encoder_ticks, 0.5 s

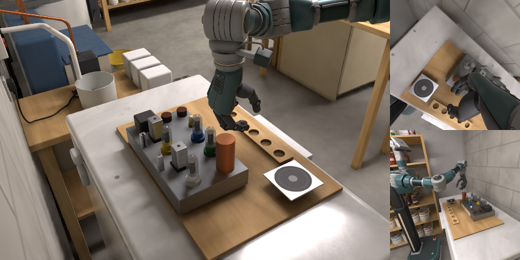R joints 81 21 -64 75 78 -113 39, 548 -54 209, -65 -12 -75, 74 13 -66, 28, tips 15 26 124, 23 70 125, 6 70 125, -10 40 66, -21 39 59. Torso joints 714. Base. Camera 854 516 652, -25 -76 -60, -94 34 -4
2974,2291,1318,2896,2934,764,2497,28,15,26,124,23,70,125,6,70,125,-10,40,66,-21,39,59,714,0,0,2048

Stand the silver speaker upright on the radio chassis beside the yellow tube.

3016,2156,1099,2691,3123,821,2482,19,15,32,124,23,63,125,6,64,125,-10,40,66,-21,38,59,714,0,0,2048
